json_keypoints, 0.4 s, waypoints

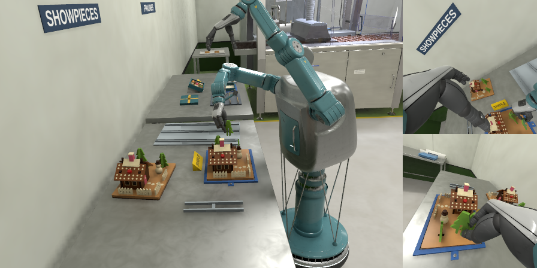R 483 -25 121, -28 31 -91, 71 70 2, 0, tips 15 37 124, 16 54 126, 6 44 66. L 496 9 525, 6 0 -100, -100 0 -6, 96, tips 15 12 123, 21 -106 124, 4 -106 125. Base. Camera 870 1357 711, -17 -90 -39, -98 21 -6
{"right": {"points": [516.2, -61.5, 230.6, 475.8, -32.0, 121.1, 490.0, -17.9, 121.5], "thumb": [14.9, 37.4, 124.3], "index": [16.2, 53.9, 125.9], "middle": [6.1, 43.5, 65.7]}, "left": {"points": [488.7, 8.9, 644.3, 438.1, 9.1, 521.0, 553.9, 9.1, 528.1], "thumb": [15.2, 12.0, 123.1], "index": [21.2, -105.7, 124.2], "middle": [4.1, -106.2, 125.3]}, "base": [0.0, 0.0, 0.000]}

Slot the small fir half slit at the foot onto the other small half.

{"right": {"points": [495.4, 7.8, 231.1, 446.3, 18.7, 121.8, 453.4, 37.3, 122.2], "thumb": [15.2, 44.6, 122.3], "index": [17.5, 47.6, 123.3], "middle": [6.5, 43.5, 66.3]}, "left": {"points": [488.7, 9.2, 644.4, 438.1, 9.3, 521.0, 553.9, 9.4, 528.1]}, "base": [0.1, 0.1, 0.000]}
